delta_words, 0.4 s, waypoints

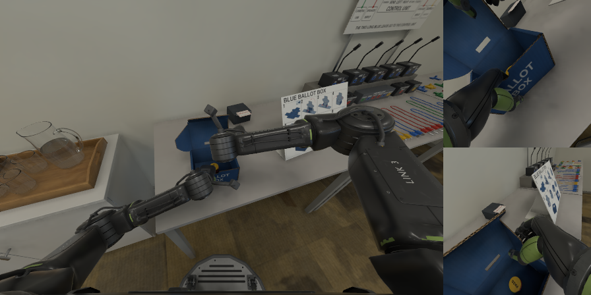R 22 392 436, -34 73 59, 85 -4 53, 27, tips 15 25 125, 21 69 126, 4 64 125, -12 63 121, -27 65 110. L -45 557 326, 0 100 7, -3 7 -100, 0, tips 16 -40 124, 21 -53 125, 4 -50 124, -12 -47 120, -27 -49 108. Base. Head 0 46. Camera 573, 0 72 69, 100 0 0

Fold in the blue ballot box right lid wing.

R left 16 cw 4 tipright 1 open 5t500500500i500504498m500505500r500507500l500507499 L left 1 down 13 near 4 tipnear 1 tipleft 1t505462477i499520490m500509495r500502499l500500500 B500500500 E499500
